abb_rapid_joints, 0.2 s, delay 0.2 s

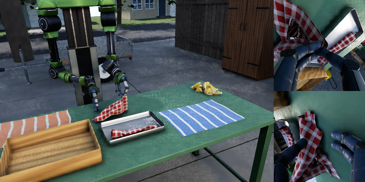R joints -38 -10 100 -81 -41 -94, 535 -36 53, 69 0 -72, -72 7 -69, 47, tips 0 -32 146, 12 32 147, -12 31 147. L joints -19 5 107 -46 -62 -116, 623 129 138, 50 0 -86, 71 58 41, 0, tips 0 6 143, 12 -6 145, -12 -5 145. Torso joints 638. Base. Camera 1791 -231 673, -86 33 -39, 38 92 -5
T_ROB_R: MoveAbsJ [-37.6,-10.3,100.1,-81.1,-40.6,-93.7], vmax, fine, tool0;
T_ROB_R: g_MoveTo 47.0;
T_ROB_R: Set_thumb [0.0,-32.5,145.7];
T_ROB_R: Set_index [11.5,31.7,146.6];
T_ROB_R: Set_middle [-11.5,31.5,146.6];
T_ROB_L: MoveAbsJ [-19.3,5.0,107.0,-45.5,-61.8,-115.6], vmax, fine, tool0;
T_ROB_L: g_MoveTo 0.0;
T_ROB_L: Set_thumb [0.0,5.7,142.9];
T_ROB_L: Set_index [11.5,-6.1,145.3];
T_ROB_L: Set_middle [-11.5,-5.4,145.4];
Set_torso [637.5];
Set_base [0.0,0.0,0.0];

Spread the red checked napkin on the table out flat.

T_ROB_R: MoveAbsJ [-39.2,-2.1,89.1,-86.2,-40.4,-89.3], vmax, fine, tool0;
T_ROB_R: g_MoveTo 47.1;
T_ROB_R: Set_thumb [0.0,-31.9,145.7];
T_ROB_R: Set_index [11.5,31.9,146.6];
T_ROB_R: Set_middle [-11.5,30.9,146.6];
T_ROB_L: MoveAbsJ [-19.3,4.9,107.1,-45.5,-61.9,-115.6], vmax, fine, tool0;
T_ROB_L: Set_thumb [0.0,-2.0,139.6];
T_ROB_L: Set_index [11.5,0.7,141.9];
T_ROB_L: Set_middle [-11.5,2.2,142.3];
Set_base [-0.2,-0.1,0.0];
